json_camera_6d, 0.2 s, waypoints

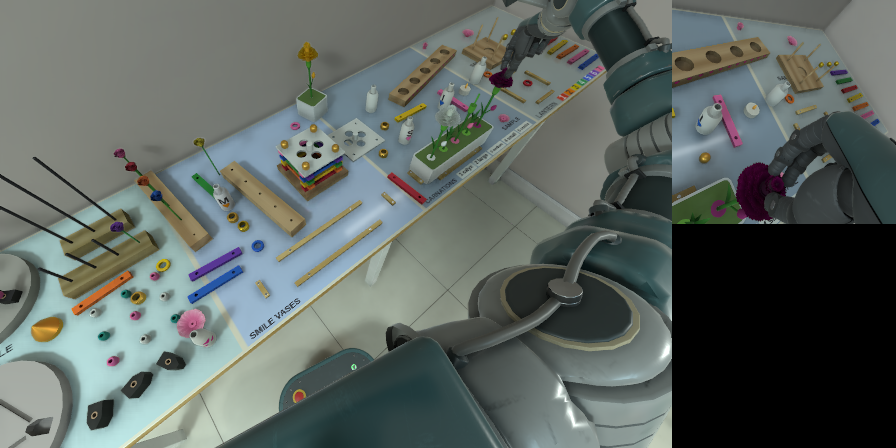R 416 -374 663, 0 50 87, 28 -83 48, 12, tips 15 34 125, 24 62 125, 6 60 125, -10 41 61, -21 40 55. Base. Head -26 60. Camera 619, 0 -49 -87
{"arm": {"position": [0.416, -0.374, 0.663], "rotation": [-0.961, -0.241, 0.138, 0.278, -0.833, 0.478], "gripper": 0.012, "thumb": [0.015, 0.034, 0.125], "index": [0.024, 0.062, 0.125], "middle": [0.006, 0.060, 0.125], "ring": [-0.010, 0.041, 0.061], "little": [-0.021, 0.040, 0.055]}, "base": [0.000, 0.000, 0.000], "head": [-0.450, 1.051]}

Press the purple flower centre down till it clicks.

{"arm": {"position": [0.416, -0.371, 0.666], "rotation": [-0.968, -0.217, 0.125, 0.250, -0.839, 0.483], "gripper": 0.000, "thumb": [0.016, 0.040, 0.123], "index": [0.023, 0.059, 0.124], "middle": [0.006, 0.058, 0.124], "ring": [-0.010, 0.041, 0.061], "little": [-0.021, 0.040, 0.056]}, "base": [0.000, 0.000, 0.000], "head": [-0.450, 1.050]}
